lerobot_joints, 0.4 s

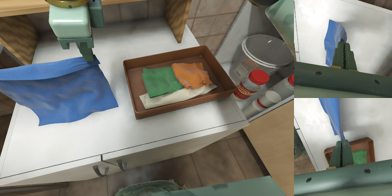R joints 123 2 -79 92 -121 113 -41, 487 90 230, 12 15 -98, 99 9 13, 2. L joints 144 73 -100 124 146 -122 8, 464 332 230, 13 1 -99, 99 9 13, 2. Torso joints 130. Base. Head -8 60. Camera 237 -9 441, 49 -7 -87, -14 -99 0
{"right_j1.pos": 122.6, "right_j2.pos": 2.0, "right_j3.pos": -79.4, "right_j4.pos": 92.4, "right_j5.pos": -121.0, "right_j6.pos": 112.6, "right_j7.pos": -40.5, "right_grip.pos": 2, "left_j1.pos": 143.7, "left_j2.pos": 73.3, "left_j3.pos": -100.5, "left_j4.pos": 124.1, "left_j5.pos": 145.8, "left_j6.pos": -122.0, "left_j7.pos": 8.2, "left_grip.pos": 2, "t1.pos": 129.9, "forward.pos": 0.0, "left.pos": 0.0, "turn_left.pos": 0.0, "pan.pos": -7.9, "tilt.pos": 60.0}

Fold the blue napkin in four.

{"right_j1.pos": 118.6, "right_j2.pos": 0.8, "right_j3.pos": -81.4, "right_j4.pos": 83.7, "right_j5.pos": -121.8, "right_j6.pos": 110.1, "right_j7.pos": -47.2, "right_grip.pos": 2, "left_j1.pos": 136.0, "left_j2.pos": 69.2, "left_j3.pos": -100.7, "left_j4.pos": 116.4, "left_j5.pos": 138.5, "left_j6.pos": -116.5, "left_j7.pos": 0.9, "left_grip.pos": 3, "t1.pos": 128.5, "forward.pos": 0.0, "left.pos": -0.1, "turn_left.pos": 0.0, "pan.pos": -7.9, "tilt.pos": 60.0}
